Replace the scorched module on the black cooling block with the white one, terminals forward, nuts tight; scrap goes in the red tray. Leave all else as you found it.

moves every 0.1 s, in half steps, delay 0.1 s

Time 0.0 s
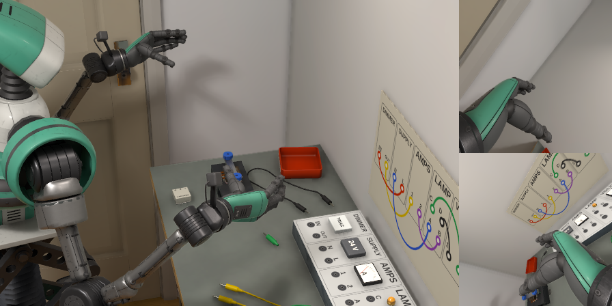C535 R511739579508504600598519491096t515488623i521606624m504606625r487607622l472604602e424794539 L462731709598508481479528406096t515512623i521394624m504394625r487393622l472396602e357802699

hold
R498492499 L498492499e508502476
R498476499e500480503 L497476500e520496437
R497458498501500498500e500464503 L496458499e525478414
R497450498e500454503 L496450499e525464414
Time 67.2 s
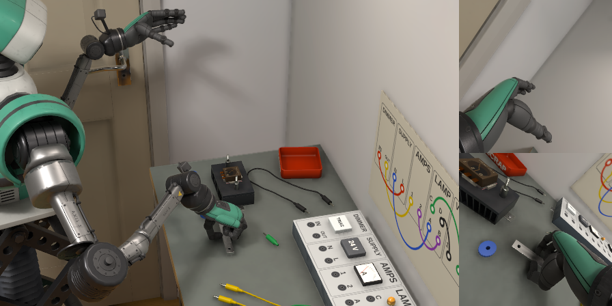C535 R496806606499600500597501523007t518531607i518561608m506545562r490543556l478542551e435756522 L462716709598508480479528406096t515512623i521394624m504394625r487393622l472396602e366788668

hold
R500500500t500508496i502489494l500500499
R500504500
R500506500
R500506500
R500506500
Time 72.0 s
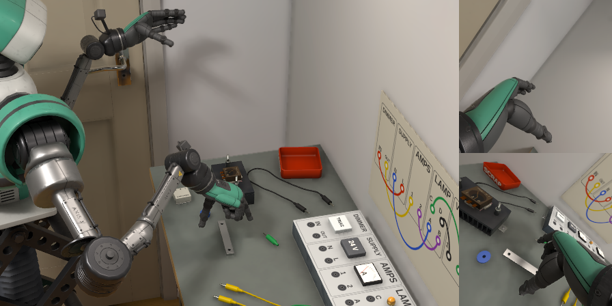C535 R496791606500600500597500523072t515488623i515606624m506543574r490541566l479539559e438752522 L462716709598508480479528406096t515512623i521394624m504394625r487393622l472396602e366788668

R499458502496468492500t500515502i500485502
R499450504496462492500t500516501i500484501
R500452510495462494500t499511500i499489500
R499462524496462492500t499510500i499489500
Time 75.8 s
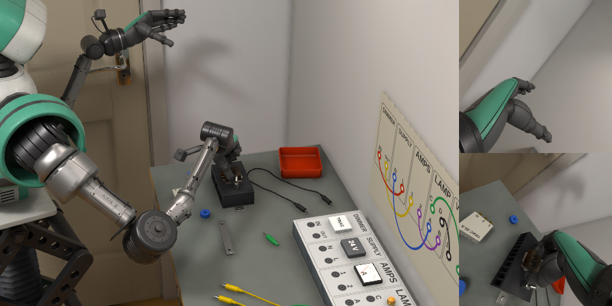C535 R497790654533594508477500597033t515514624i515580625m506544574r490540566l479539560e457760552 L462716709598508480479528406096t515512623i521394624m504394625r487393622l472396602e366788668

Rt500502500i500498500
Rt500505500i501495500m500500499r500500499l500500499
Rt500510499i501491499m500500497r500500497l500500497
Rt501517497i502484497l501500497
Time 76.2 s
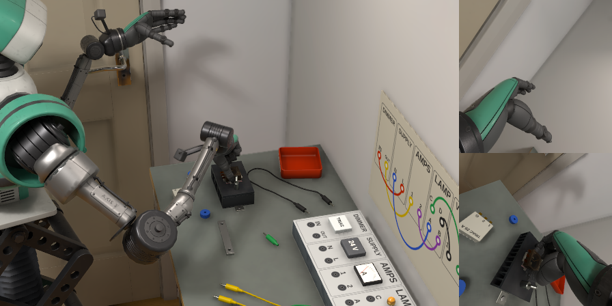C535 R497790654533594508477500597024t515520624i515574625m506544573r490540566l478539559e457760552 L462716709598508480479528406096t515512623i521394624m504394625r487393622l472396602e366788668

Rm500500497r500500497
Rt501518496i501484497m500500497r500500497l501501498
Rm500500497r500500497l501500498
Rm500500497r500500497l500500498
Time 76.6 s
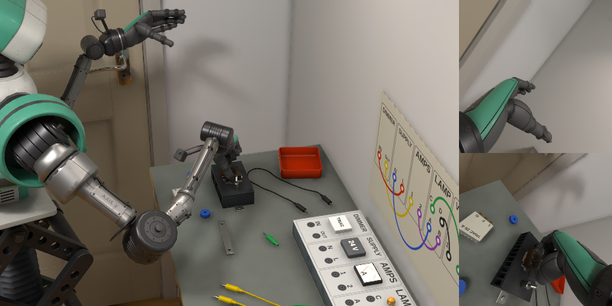C535 R497790654533594508477500597022t515521624i515572625m506544569r490540562l479540556e457760552 L462716709598508480479528406096t515512623i521394624m504394625r487393622l472396602e366788668

Rm500500497r500500497l500500498
R499496502
R499474502m500500497r500501497l500501498
R502450504
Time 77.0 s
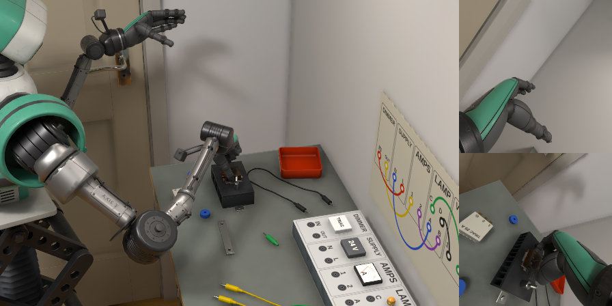C535 R497790654533594508477500597022t515521624i515572625m506544566r490540559l479540553e457760552 L462716709598508480479528406096t515512623i521394624m504394625r487393622l472396602e366788668

R524436515500510500500
R547436531500520500500m500501498r499501499l500501499
R569456545498530499500
R585482554500536497500
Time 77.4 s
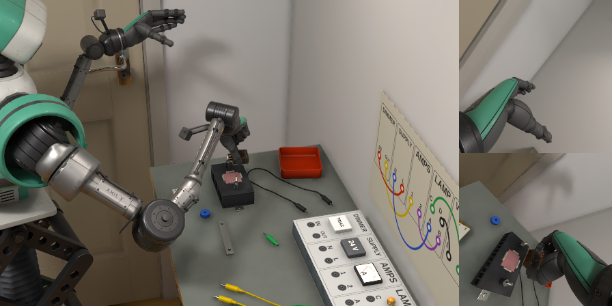C535 R504777658534594504486500599022t515522624i515572625m506544563r490541557l478541552e461757558 L462716709598508481479528406096t515512623i521394624m504394625r487393622l472396602e366788668

R594496558500538497500r500502499
R594498558501538498500
R594498558502538497500
R594500558501538496500
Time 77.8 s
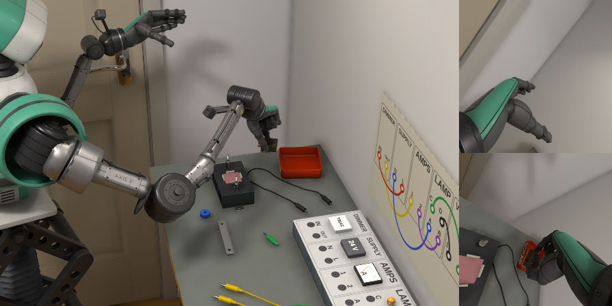C535 R523777670533594495514501599022t515522624i515572625m506545562r490543556l478542551e466753577 L462716709598508481479527406096t515512623i521394624m504394625r487393622l472396602e366788668

R587514554500532497500
R573530546500524497500
R543544525501514496500
R515548506
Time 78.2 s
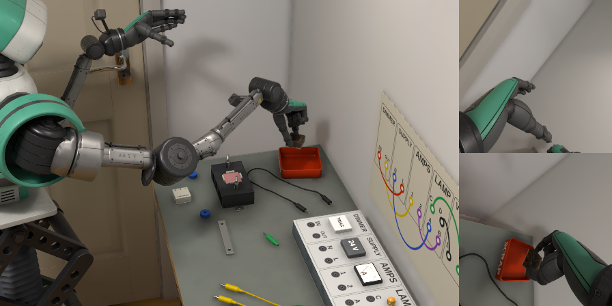C535 R540781681531594487535501594022t515522624i515572625m506545562r490543556l478542551e466744598 L462716709598508481479527406096t515512623i521394624m504394625r487393622l472396602e366788668

R502534497
hold
hold
hold
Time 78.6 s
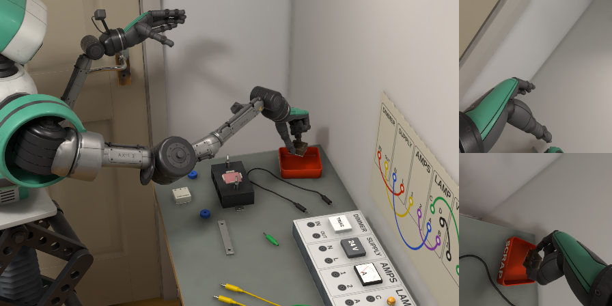C535 R541787681532594488536500593022t515522624i515572625m506545562r490543556l478542551e464745601 L462716709598508480479528406096t515512623i521394624m504394625r487393622l472396602e366788668

R498524506
R498548509
R497556508
R498544503
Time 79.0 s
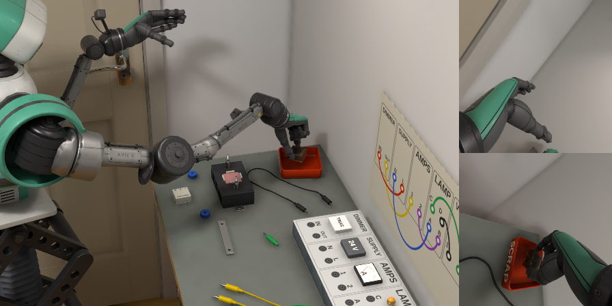C535 R541794682532594488536500593022t515522624i515572625m506545562r490543556l478542551e463746602 L462716709598508480479528406096t515512623i521394624m504394625r487393622l472396602e366788668

R497524500
R498506499t500517496i503484496
hold
hold
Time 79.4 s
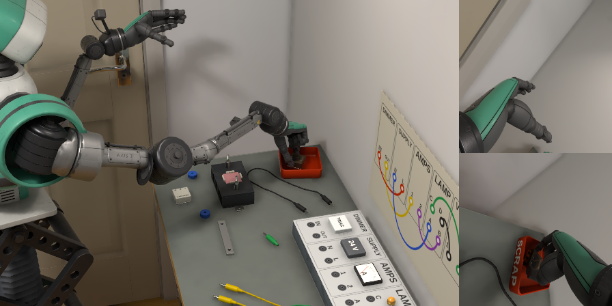C535 R541799682532594488536500593022t515522624i515572625m506545562r490543556l478542551e462748604 L462716709598508480479528406096t515512623i521394624m504394625r487393622l472396602e366788668

R500498500
R500500500
R500502500
R500504500
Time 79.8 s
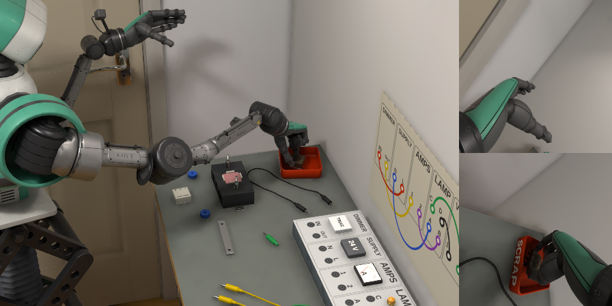C535 R541799682532594488536500593022t514522624i516572625m506545562r490543556l478542551e462748604 L462716709598508480479528406096t515512623i521394624m504394625r487393622l472396602e366788668

R500506500
R500506500
R500504500
R498498499
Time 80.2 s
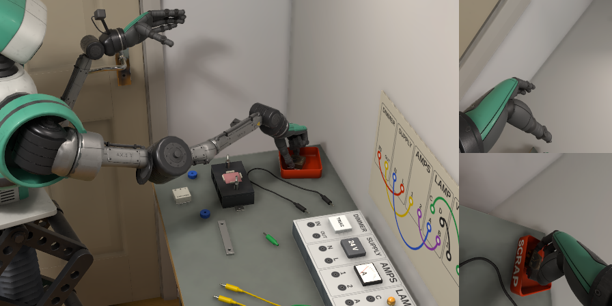C535 R541800683532594488536500593022t514522624i516572625m506545562r490543556l478542551e462748604 L462716709598508480479528406096t515512623i521394624m504394625r487393622l472396602e366788668

hold
R500498500
Rt502517496i501484496
hold
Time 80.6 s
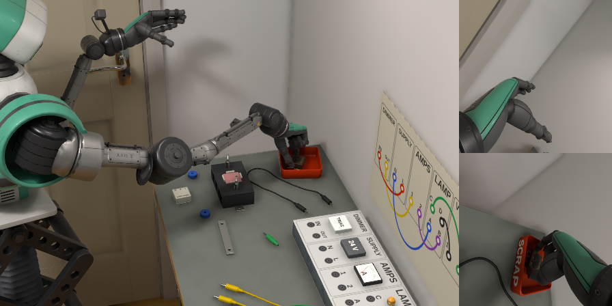C535 R541800683532594488536500593022t514522624i516572625m506545562r490543556l478542551e462748604 L462716709598508480479528406096t515512623i521394624m504394625r487393622l472396602e366788668

hold
Rt501509499i501492499
Rt499500500i501500500
Rt499499500i500501500
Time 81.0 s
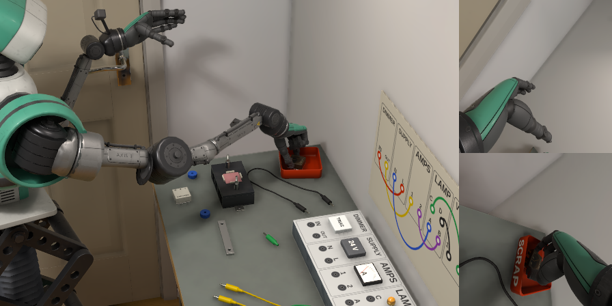C535 R541800682532594488536500593023t515521624i515573625m506545562r490543556l478542551e462748604 L462716709598508480479528406096t515512623i521394624m504394625r487393622l472396602e366788668

Rt499499500i500501500
Rt500498500i500502500
Rt500498500i500502500
Rt500492500i500508500m500499504r500498504l500499502
Rm500499506r500499503l501497503
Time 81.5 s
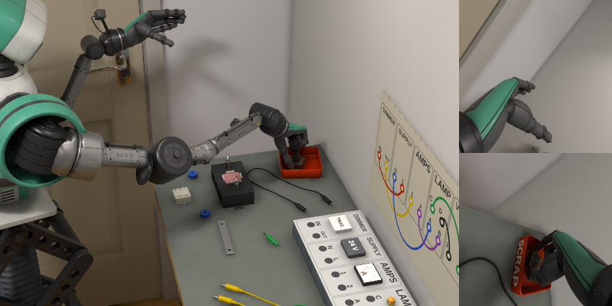C535 R541800683532594488536500593027t514518625i516576625m506545562r490543556l478542551e462748604 L462716709598508480479528406096t515512623i521394624m504394625r487393622l472396602e366788668

Rt501494500m500500506r500498507l501498505
Rm500500506r500499505
Ri499502500m500500506r500500504l500500502
Rr500500502l500500502
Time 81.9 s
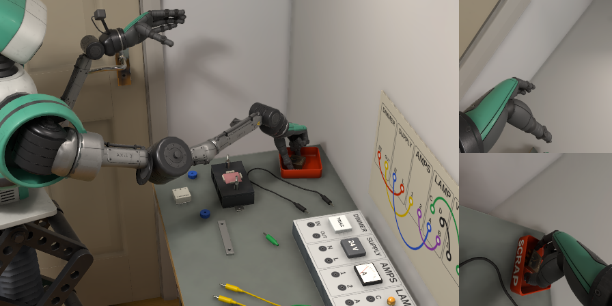C535 R541800682532594488536500593037t515511625i516582625m506544570r490541563l479539556e462748604 L462716709598508480479528406096t515512623i521394624m504394625r487393622l472396602e366788668

R500498500r500500502
R500494500i500502500l500500502
R500488500r500500501
R500484500
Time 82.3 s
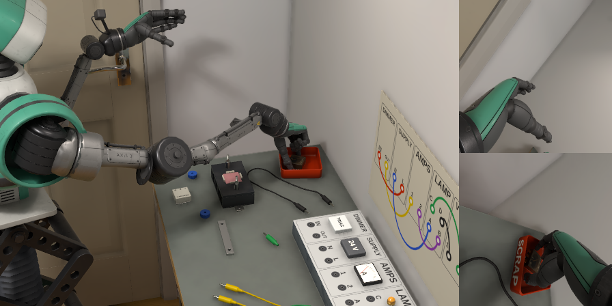C535 R541799682532594488536500593038t515510625i515583625m506544574r490541565l478539558e462748604 L462716709598508480479528406096t515512623i521394624m504394625r487393622l472396602e366788668

R500470500500502500500
R499444502502504501500i500499500
R496420499506508502500
R492402497509516504500
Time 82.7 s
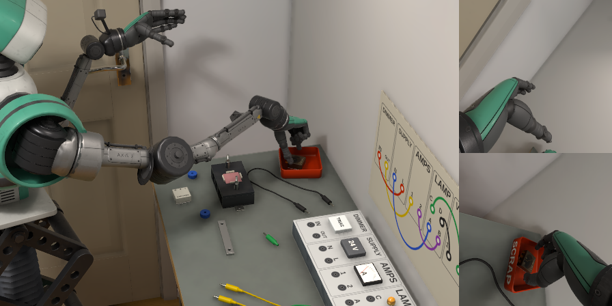C535 R541792683531594488537500593039t515510625i515584625m506544574r490541566l478539559e463747603 L462716709598508480479528406096t515512623i521394624m504394625r487393622l472396602e366788668

R472412487512522507500
R441436472515522506500
R416468459515522506500
R403488452514522508500
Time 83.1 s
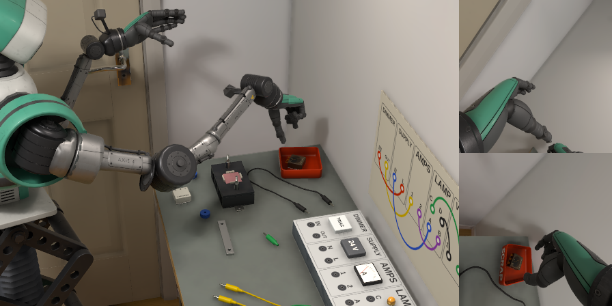C535 R534775680527596493549493587038t515510625i515583625m506544574r490541566l478539559e465749594 L462716709598508480479527406096t515512623i521394624m504394625r487393622l472396602e366788668

R399500451514522508500
R399504454514522508500
R399506454513522510500e473540437
R398506453513522510500e472534441
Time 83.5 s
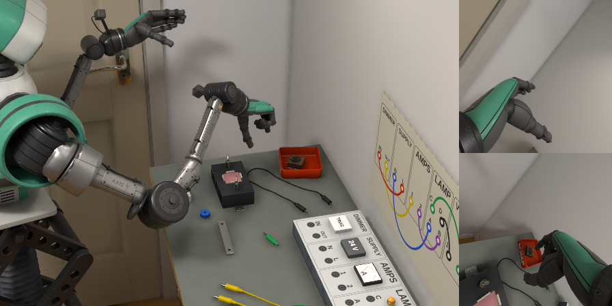C535 R513773669522598500563486576038t515510625i515583625m506544574r490541566l478539559e461761577 L462716709598508480479528406096t515512623i521394624m504394625r487393622l472396602e366788668

R398504453511522508500
R398504453512522507500
R399506451514522508500
R399508451513522510500
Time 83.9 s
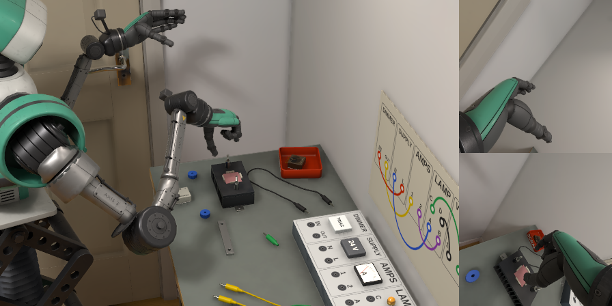C535 R492773659518598507576482563038t515510625i515583625m506544574r490541566l478539559e454768565 L462716709598508480479528406096t515512623i521394624m504394625r487393622l472396602e366788668

R409516458506522509500
R424528468497524508500
R444540478484524508500
R461548488476524509500
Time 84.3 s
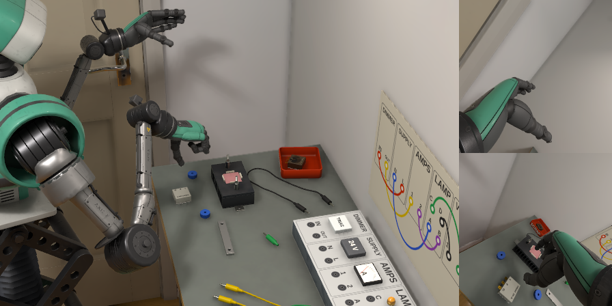C535 R473776650514599510586483548038t515510625i515583625m506544574r490541566l478539559e446774559 L462716709598508480479528406096t515512623i521394624m504394625r487393622l472396602e366788668

R475550493470522510500
R481548496471522508500
R487536498480516507500
R493518500489508504500
